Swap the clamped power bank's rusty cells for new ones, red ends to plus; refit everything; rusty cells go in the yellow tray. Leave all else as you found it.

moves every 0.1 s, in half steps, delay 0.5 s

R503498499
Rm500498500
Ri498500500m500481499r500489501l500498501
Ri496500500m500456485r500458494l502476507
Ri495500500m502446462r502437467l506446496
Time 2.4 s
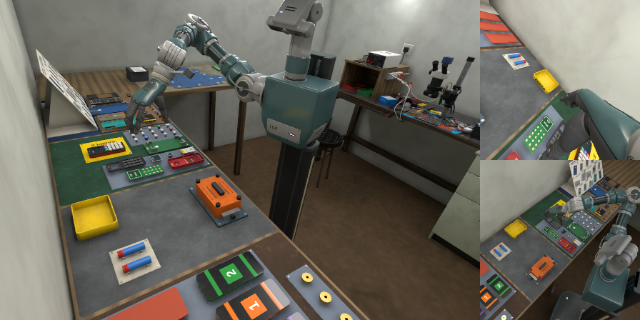C531 R438597453500600499436499423096t515488623i521606624m504606625r487607622l472604602e459540555

Rm502461457r503451448l507440468
Ri498500500m502484471l505464455
Rl501490466
Rm500499494l500501485
Ri500499500m500500495r500501495l500501494
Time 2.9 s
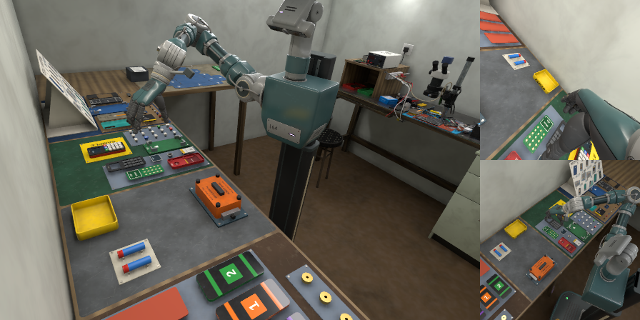C531 R438597453500600499436499423075t515488623i517605624m505552598r489548601l476560605e459540555

R503498499t500506501i500494501
R504494501t500511501i500489501
R504492501t500512501i500486498
Rt500511499i500486492
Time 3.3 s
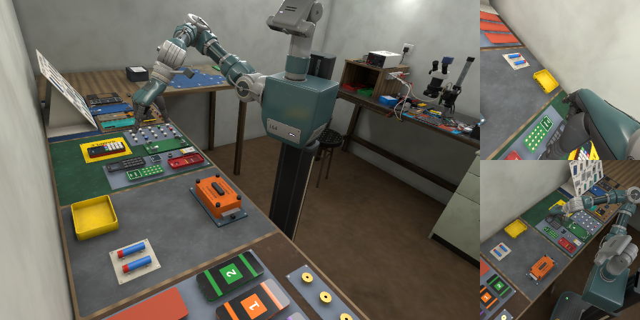C531 R438597453500600499436499423072t515488623i515605624m506543578r490539570l478538562e459540555

Rt500511493i500487484
Rt500513485i501489486
Rt500510485i501490492
Rt500508489i501490497
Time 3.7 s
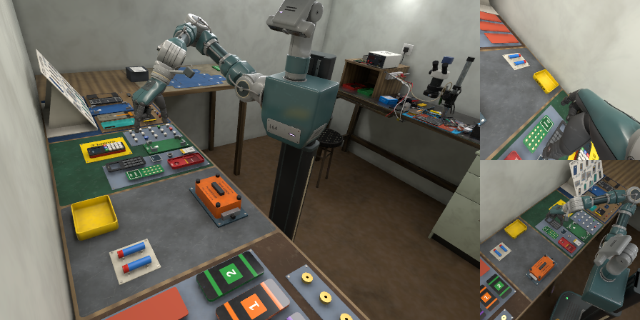C531 R438596453500600499436499423055t515498624i515593625m506544574r490540566l479539560e459540555

Rt501511495i500494499
R506498499t501508498i500495500
Rt501503499i501496500
Ri500497500
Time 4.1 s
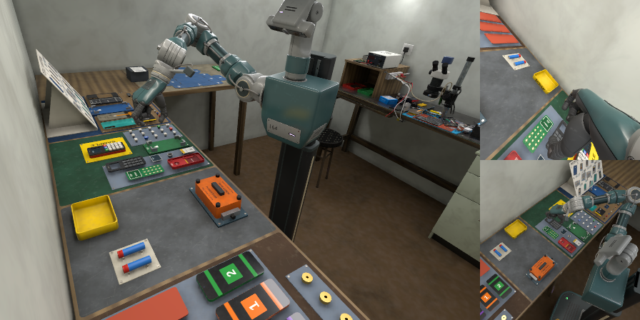C531 R438596453500600499436499423030t516514611i516576608m506544574r490540566l479539560e459540555

Rt500500501
Rt500503500
Rt500504500
R503498499t500503499i500496499
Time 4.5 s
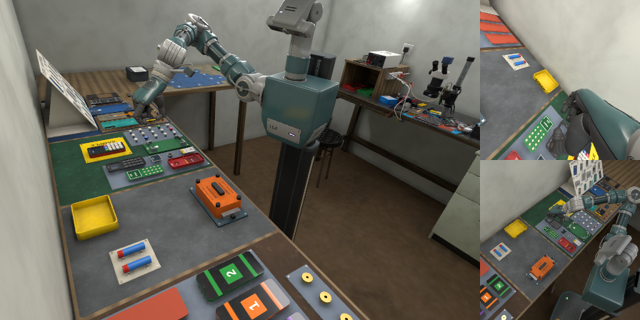C531 R438596453500600499436499423017t517524606i517568608m506544574r490540566l479539560e459540555

R503490499t501502500i500499500e499496504
R503476499t501503499i501497499r500500499e499482504
R503460499t501501500i500501500r499500500e499468504
R504448501r499500500e501460503
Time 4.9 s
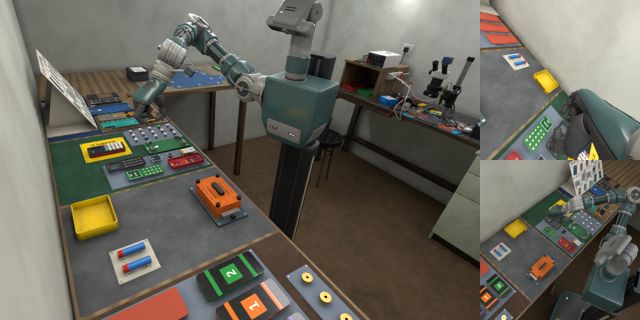C531 R438596453500600499436499423014t517526606i517566608m506543574r490540566l479539560e459540555

R503442499r500500501e502456504
R503448499t499499501r501500500e501460503
R503456499e498462503
R503456499e498462503
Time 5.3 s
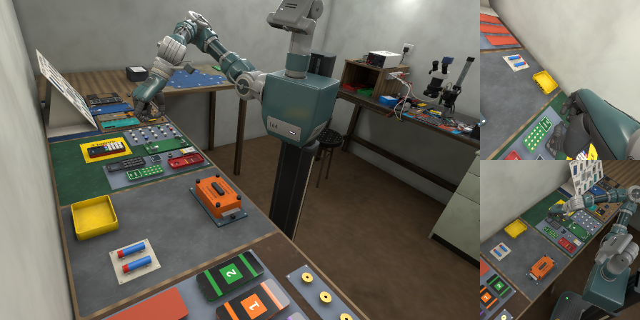C531 R438592453500600499436499423010t518529606i518564607m506543574r490540566l479539560e459536555

R503456499e498460503
R504454501e499460504
R504454501e499460504
R504454501e499460502
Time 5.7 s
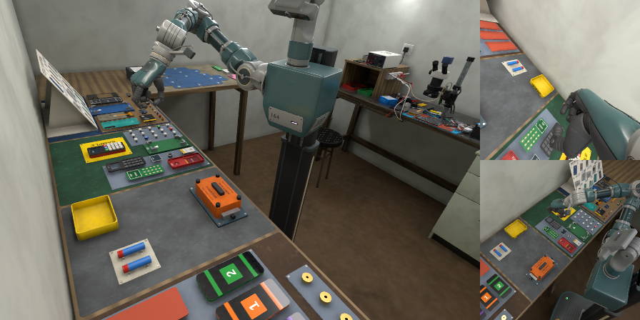C531 R438581453500600499436499423012t517528607i518566607m506543574r490540566l479539560e460526555

R503460499e496462502
R503472499e496468502
R503486499
hold
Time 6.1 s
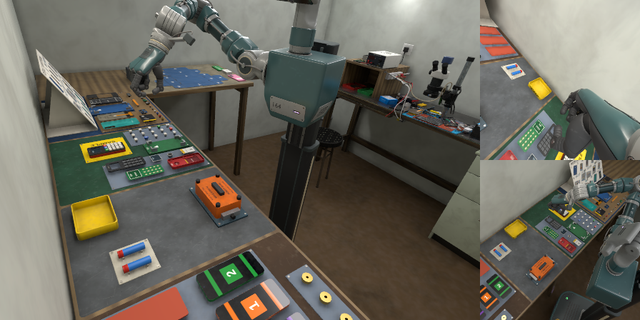C531 R438572453500600499436499423012t517528607i518566607m506543574r491540566l479539560e460517555

hold
B501503499
B505511497
B510524493
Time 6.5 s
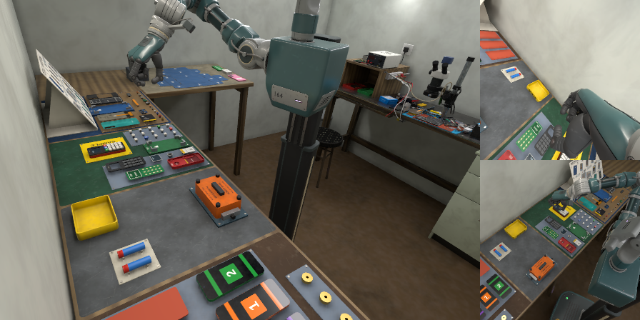C531 R438566453500600499436499423012t517528607i518566607m506543574r491540566l479539560e459509555

R507498493 B516538490
B521549487
B524557485
B525560484
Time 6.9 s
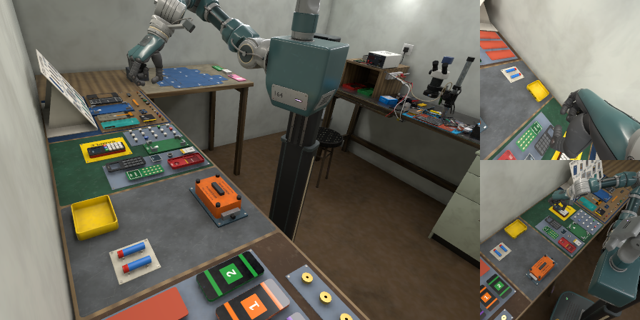C531 R439566453500600499436499423012t517528607i518566607m506543574r491540566l479539560e460510554

B525558484
B523553485
B519545487
B514535490
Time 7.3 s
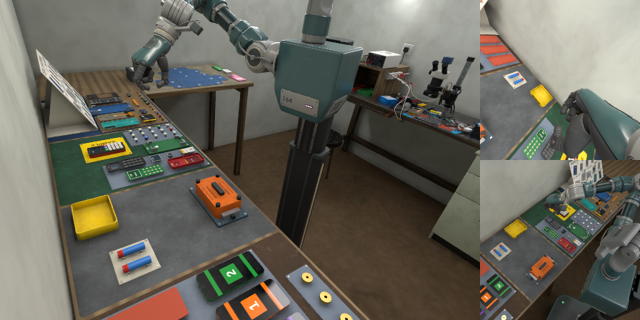C531 R447566438500600499433499425012t517528607i518566607m506543574r491540566l479539560e471508539

B509522494
hold
hold
hold
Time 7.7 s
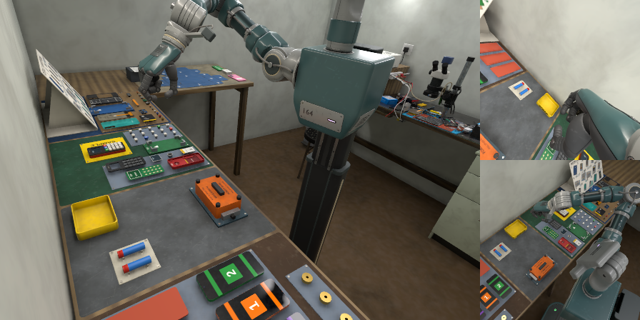C531 R456566421500600500430500428012t517528607i518566607m506543574r491540566l479539560e485510522

hold
hold
hold
hold
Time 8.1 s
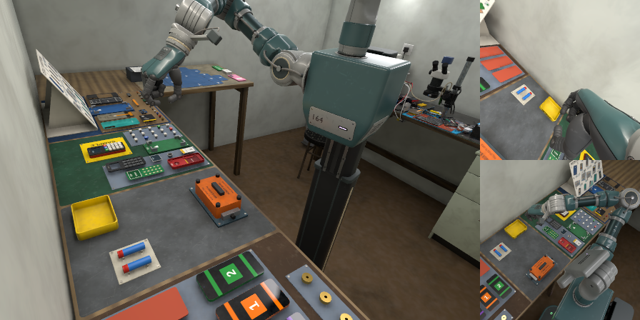C531 R457566418500600499429499429012t517528607i518566607m506543574r491540566l479539560e488510518

hold
hold
hold
hold
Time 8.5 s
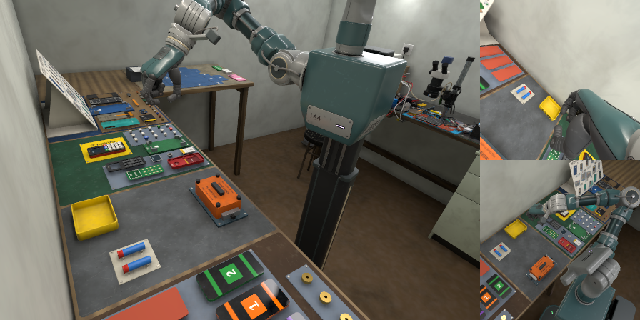C531 R458566418500600499429499429012t517528607i518566607m506543574r491540566l479539560e488509517

E491503
E469510
E447518
E437521
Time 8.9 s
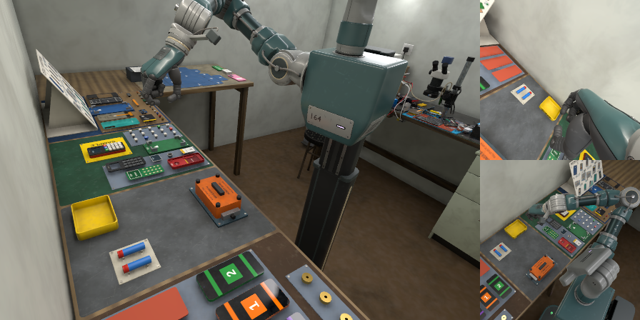C531 R458566418500600499429499429012t517528607i518566607m506543574r491540566l479539560e488510517

E450517
hold
hold
hold
hold
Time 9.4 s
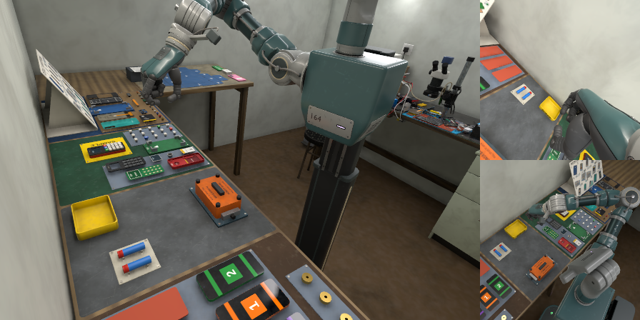C531 R458566418500600499429499429012t517528607i518566607m506543574r491540566l479539560e488509517

hold
hold
hold
R502498498
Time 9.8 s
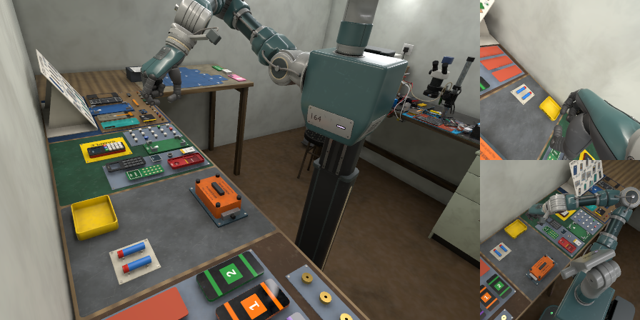C531 R458566418500600499429499429012t517528607i518566607m506543574r491540566l479539560e488509517

R501496496496500501500
R498490491489502502500e502514511
R495484487482504500500e503518515
R490478481475504501500e502522517
R487470477469504501500e501530521
R486464472463504502500e502536525
R484456470457502500500e502542525
R485450468452500501500e501548525
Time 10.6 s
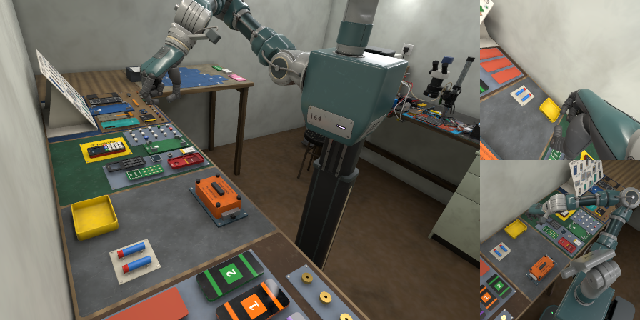C531 R457565416499600495429496430012t517528607i518566607m506543574r491540566l479539560e488511518

R485444466448498503500e497554522
R490440463446494504500e494558519
R494440462443490508500e489566514
R501448461446482512500e484572509
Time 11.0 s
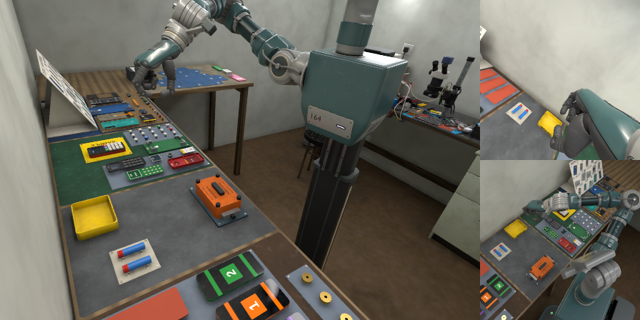C531 R454558411498596472427479435012t517528607i518566607m506543574r491540566l479539560e488517523

R511464459450476519500
R524482456459470526500
R542502452467466529500
R558518452474462533500
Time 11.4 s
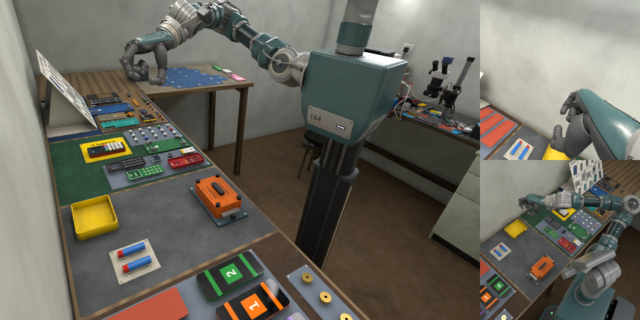C531 R450546403498579439430456444012t517528607i518566607m506543574r491540566l479539560e487529526

R575532449481458537500
R591544451485454540500
R607556455489448541500
R621566462493442541500e467532454
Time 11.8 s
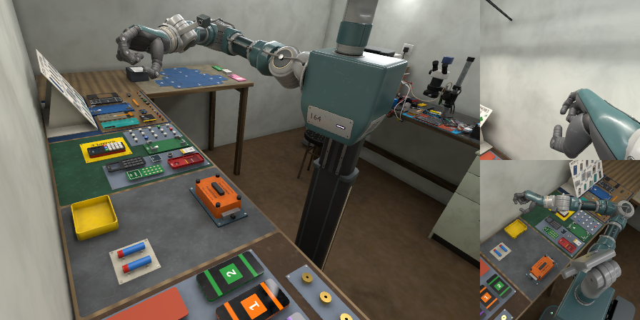C531 R453539394502555417448430452012t517528607i518566607m506543574r491540566l479539560e481543524

R632578471497440542500e467524445
R635586484500436545500
R634598498504434546500
R626606512508432547500
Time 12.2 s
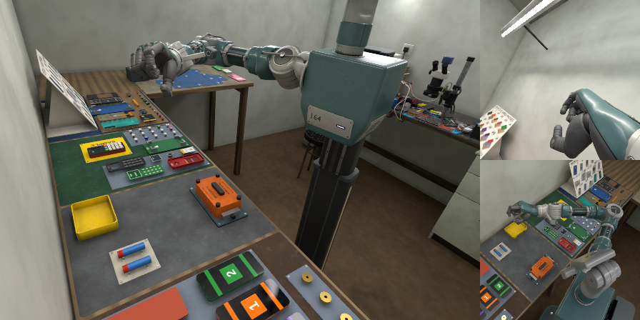C531 R469546383515546413484414452012t517528607i518566607m506543574r491540566l479539560e474554515

R617612527510430547500e471506436
R600614539511430550500e472494432
R581614551511430552500e475486431
R558612558513430552500e478488435
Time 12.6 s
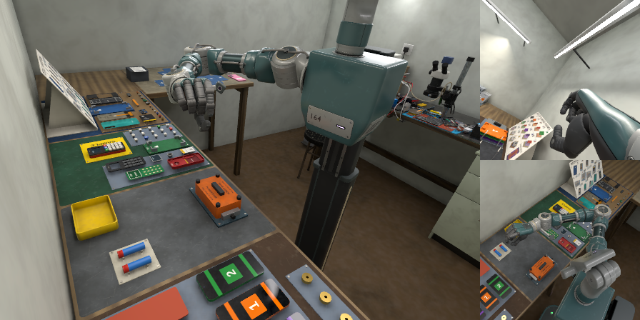C531 R496563378536553423531415457012t517528607i518566607m506543574r491540566l479539560e468559503

R535606563513432552500e482486436
R512598564515436551500e484476437
R492586564516440549500e487472440
R476572558516444547500e491474442
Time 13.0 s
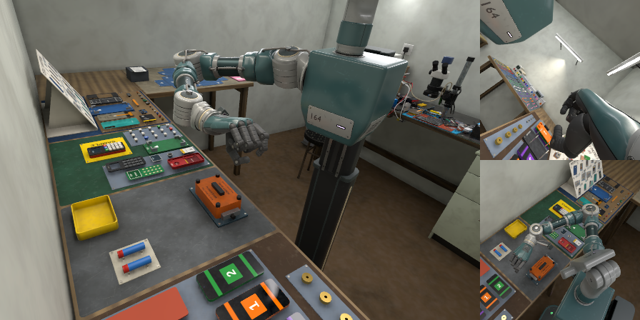C531 R519587385547572448574436478012t517528607i518566607m506543574r491540566l479539560e462560489

R466558552515450542500e492472453
R460544542514458536500e496472456
R459532534511466531500
R466524525510472527500
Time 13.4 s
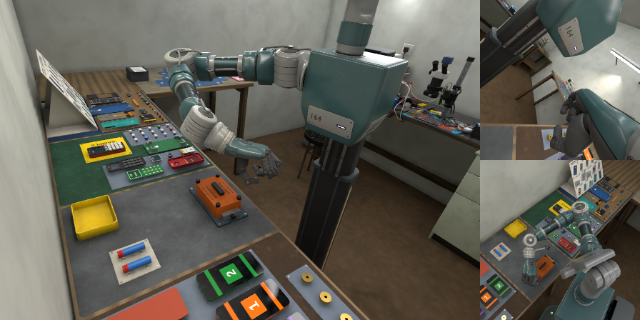C531 R524610399535591476594468514012t517528607i518566607m506543574r491540566l479539560e459556476

R473516519508480520500
R483508511505488513500
R492502506503494507500
hold
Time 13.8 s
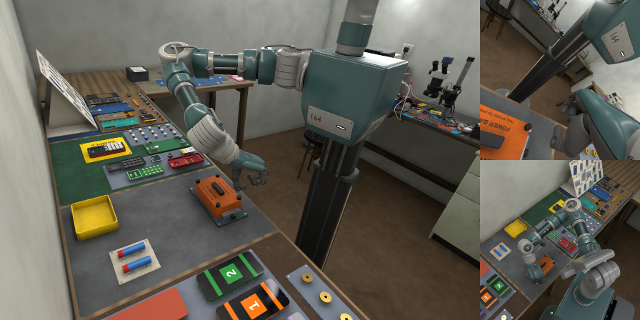C531 R516622410513599494590491544012t517528607i518566607m506543574r491540566l479539560e458550467

hold
hold
hold
hold
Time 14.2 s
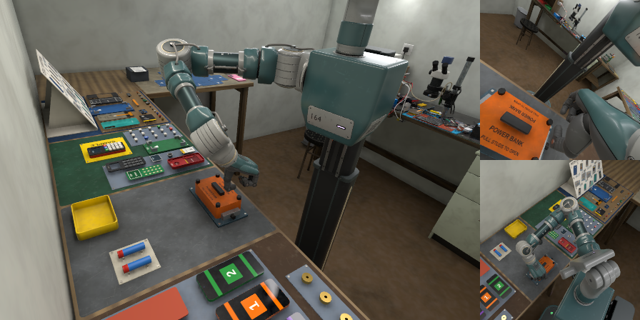C531 R510625413500600499584500554012t517528607i518566607m506543574r491540566l479539560e458549464

hold
R504500501
hold
R504506501
R508518500
R510532500
R508542500e501514488
R506542501t500505500i500496501
R504536501
R504524501i500495500
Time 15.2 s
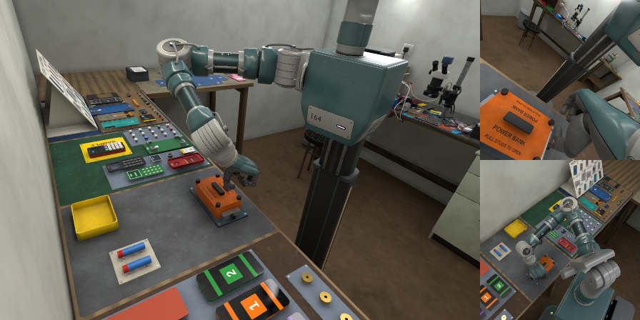C531 R510626414500600500584500555012t517528607i518566607m506543574r491540566l479539560e458550464

R502512500i501494500
Rt501502500i501494500
Ri500499500
Rt500499500i500498499
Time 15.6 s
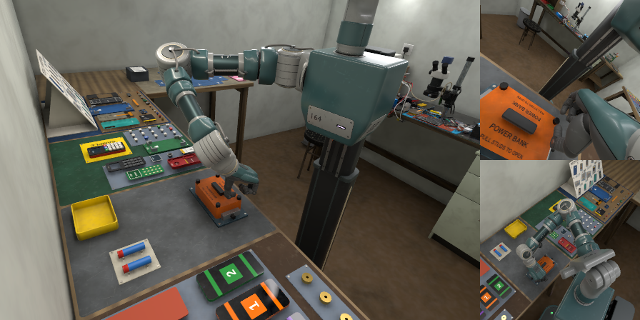C531 R511635414500600500584500555007t517531607i518563608m506543574r491540566l479539560e458553461

Rt501508495i502489494m500500499r500500499l500500499
Rt502518488i504480486m500500497r500500497l501500497
Rt504526482i507474478m500500497
R500496500i506474479m500500497r500500497l501501497
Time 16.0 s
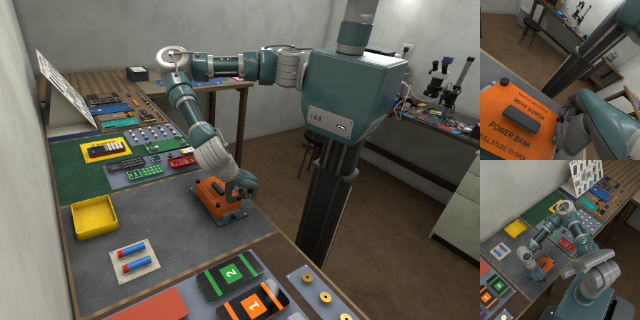C531 R511636414500600500584500555003t518533607i518560609m506543574r491540566l479539560e458554461

R500490500t504526483i506473478m500500497r500500497
R502490500i507472477m500500497l500500498
R502490500t505525482i507471476m500500497r499500497l500500498
Rt505526481i506473479m500500497l500500498
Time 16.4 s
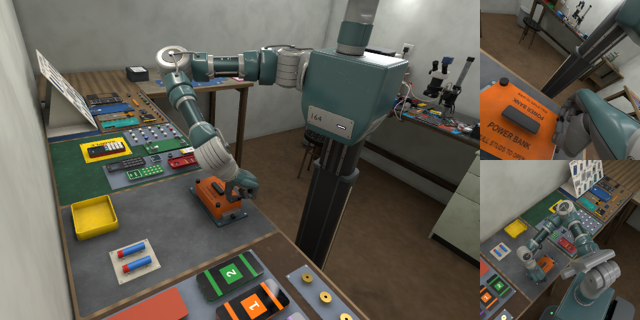C531 R511636414500600500584500555002t517535605i519559609m506544571r491540564l479539557e458554461

Rm500500497r500501497l500501498
hold
Rt502515491i503483490r500500499
Rt500501499i500498499m500500501r500499501l500499501
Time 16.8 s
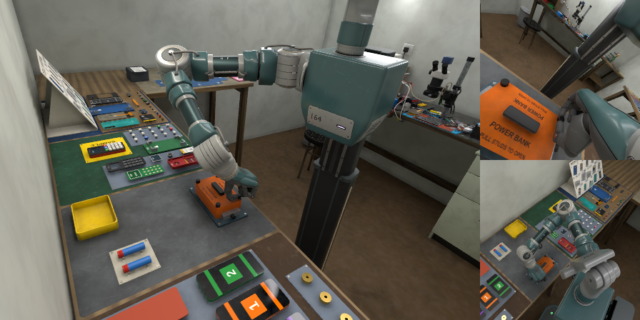C531 R511635414500600500584500555000t517536606i519558608m506544568r490540560l479539554e458553462

Rt500499500i500501500
Rt501499500
Rt500498500i500501499m500500501
Rt500497500i500502499
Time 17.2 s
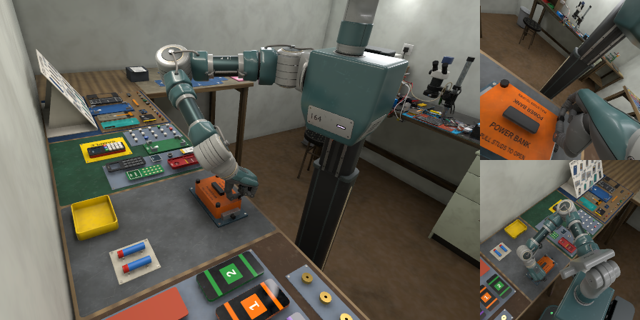C531 R511635414500600500584500555000t517536606i519558608m506544565r490540558l479540553e458553462

Rt500493501i499507499m500500503r500500502l501500502
Rm500500505r500500503l500500503
Rt501497500i499503500m500500506l500500503
Rr500500502l500500504
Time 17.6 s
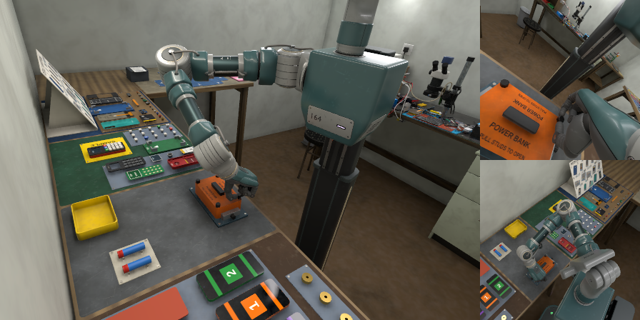C531 R511635414500600500584500555003t517533606i519560608m506544566r490539559l478539554e458553462

R502494498m500500503r500500502l500500502
R500484498t500501500r500500502l500500502
R488480489r500500502
R465486476l501500501
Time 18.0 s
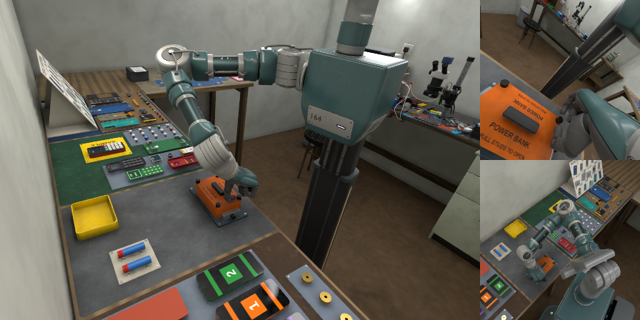C531 R511635414500600500584500555013t517527607i517566607m506543572r490539562l478539557e458553462

R445494463r500501501
R436500457r500501501
R445504463
R468510476
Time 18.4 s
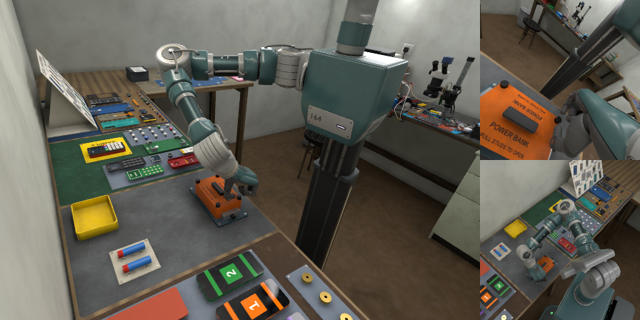C531 R510632413500600500584500555012t517528607i517566608m506543574r490539564l478539559e458552462

R488516489t500505500i500495500
R498522498
R502520500i500495500
R504512501i501495500
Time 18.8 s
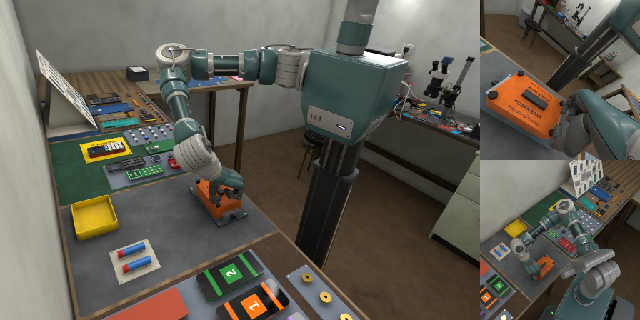C531 R498632405501600500584500555012t517528607i517566608m506543574r491540565l479539560e458552459

Ri501495500
Rt500499499i500500501
Rt501507495i501492495m500500499r499500499l500500499
Rt502518489i503483489m500500497r499500497l500500497
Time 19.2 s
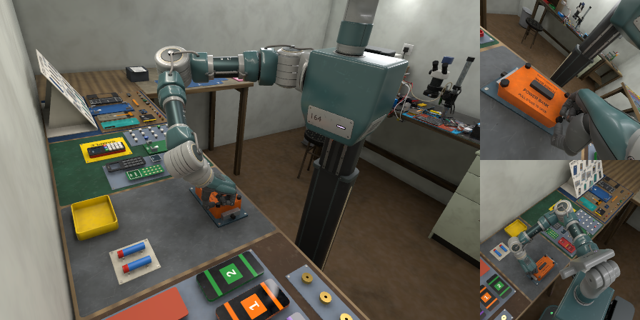C531 R496636404500600500584500555005t517533607i518562608m506543574r491540566l479539560e458554458

Rt504525483i506476481r500500497
Rm500500497r500500497l501500497
R502498500t503526483i505474481m500500497r500500497
R502492500m500500497l501501498
R502490500t503525482i506474480m500500497r500500497l500500498
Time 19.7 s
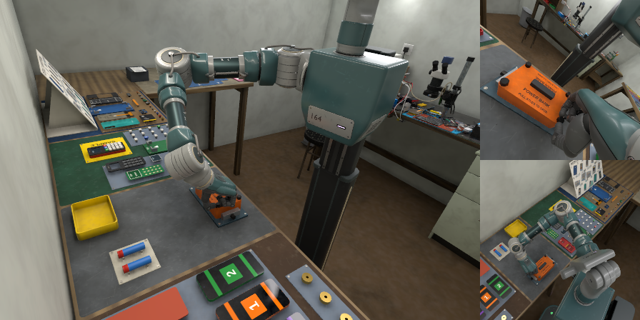C531 R496636404500600500584500555002t518534605i518559607m506543573r490540565l479539559e458554457

R502490500i506473478m500500497l500500498
hold
Rm500500497r500501498l500501498
hold
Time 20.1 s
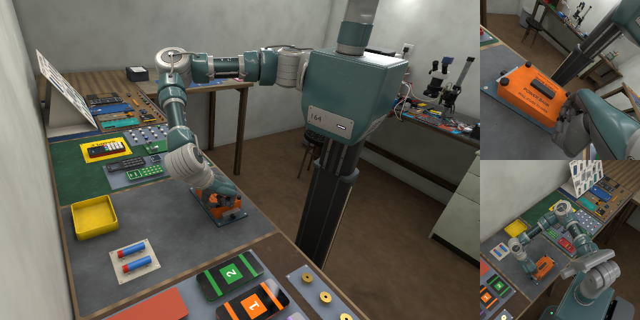C531 R496636404500600500584500555001t518535606i519559608m506543569r490540561l479540555e458554457

Rt501515491i503483490m500500499
Rt500501499i500498499m500500502r500499501l500499501
Rt500499500i500501500
Rt500498500i499502500
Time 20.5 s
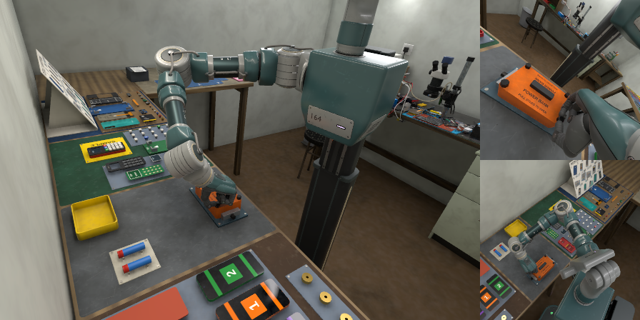C531 R496635404500600500584500555001t518535606i518560608m506543565r490540558l479540553e458554458

Rt500498500i500502500
Rt500497500i500503499
Rt500494500i500505499m500500503r500500502l501500502
Rt500495500m500500505
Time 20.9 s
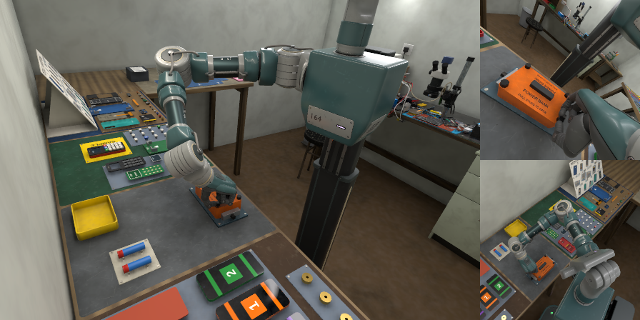C531 R496635404500600500584500555002t518535606i518560609m506543565r490540558l478540553e458554458

Ri499502500m500500506r500501504l500501504
Rr500501504l500500503
R502494500m500500503r500500502l500500503
R502486500r500500502
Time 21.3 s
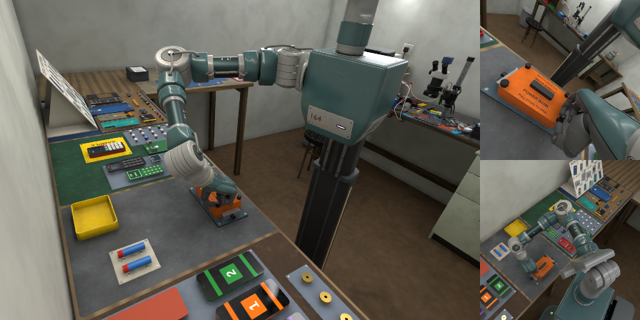C531 R496635404500600500584500555007t518532606i518563608m506543566r490540558l478539553e458554458

R498482508r500500502l500500502
R488486524
R474492543r500500502e498488547
R461496563e499488566
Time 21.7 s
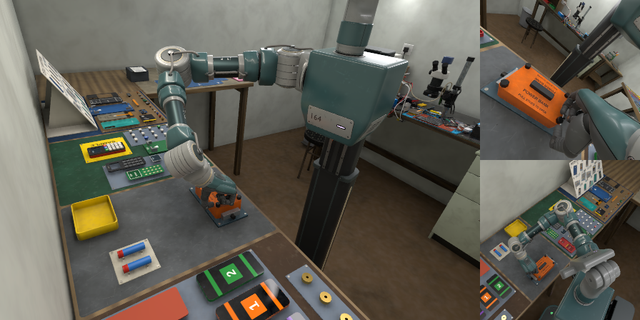C531 R496635404500600500584500555012t518528606i517566608m506543573r490540563l478540557e458553458

R454498576e503490577
R450500583
R454500578
R461500565
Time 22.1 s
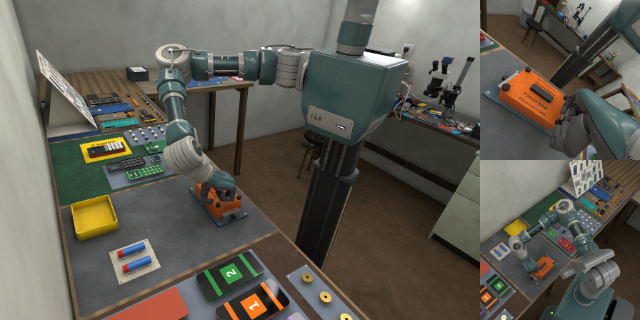C531 R494632407500600500584500555012t518528606i517566608m506543574r490540565l478540559e458551463

R471504545502500500500
R486514526
R496520509t500505500i501495500
R502520502
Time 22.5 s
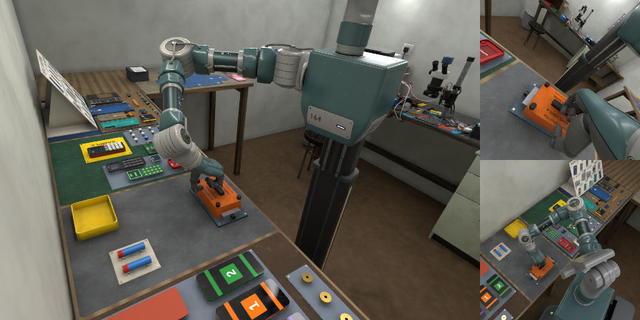C531 R484632423500600499584500555012t518528606i517566608m506543574r490540566l478540560e459550480

R502514500i501495500
Ri501495500
Ri500495500
Rt500502500i499500500
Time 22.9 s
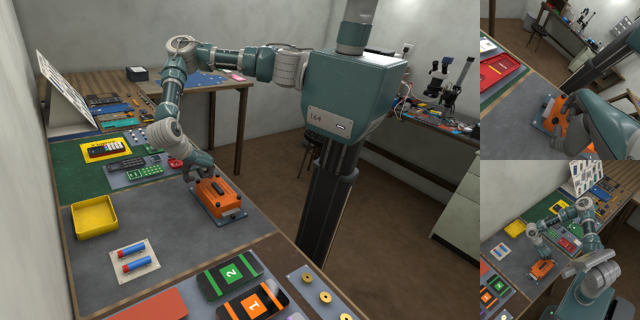C531 R478634431500600500584500555011t518529606i518565608m506543574r490540566l478540560e460550486

Rt500502499i500496498
R502502498t501514492i503486491m500500498r500500497l501500498
Rt503522485i505477483m500500497
Rt504525483i506475481m500500497r500500497l501500497
